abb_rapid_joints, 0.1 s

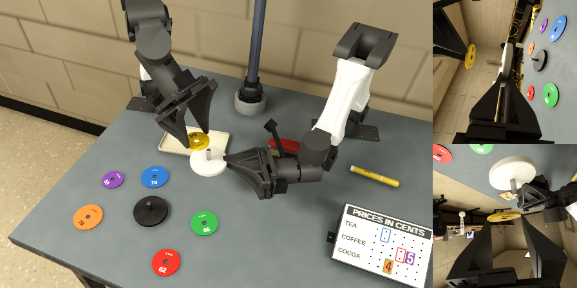R joints 26 -2 92 45 66 -25, 392 -79 229, 40 64 -65, -86 50 -3, 53. L joints 24 22 138 -71 41 91, 370 -12 143, 29 -96 1, 1 -1 -100, 12. Camera 854 60 711, -68 -14 -72, -19 98 -1
T_ROB_R: MoveAbsJ [26.2,-1.6,92.1,45.1,66.3,-24.7], vmax, fine, tool0;
T_ROB_R: g_MoveTo 52.8;
T_ROB_L: MoveAbsJ [24.2,21.8,138.4,-71.4,41.3,90.8], vmax, fine, tool0;
T_ROB_L: g_MoveTo 11.7;

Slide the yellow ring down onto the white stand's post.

T_ROB_R: MoveAbsJ [30.5,-1.6,92.1,43.7,68.5,-21.9], vmax, fine, tool0;
T_ROB_R: g_MoveTo 49.7;
T_ROB_L: g_MoveTo 1.6;
